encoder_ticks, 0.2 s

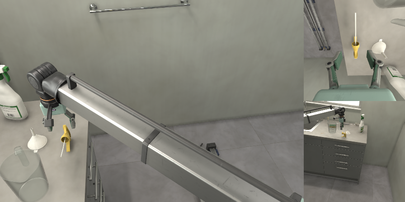R joints 45 96 298 276 -3 -94 45, 776 -743 280, 0 -7 -100, 100 -1 0, 69. Torso joints 668. Camera 564 -10 963, -12 -76 -64, -98 17 -2
2560,3146,298,276,2013,982,2563,69,668

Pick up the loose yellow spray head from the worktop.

2558,3144,298,277,2014,987,2570,69,668
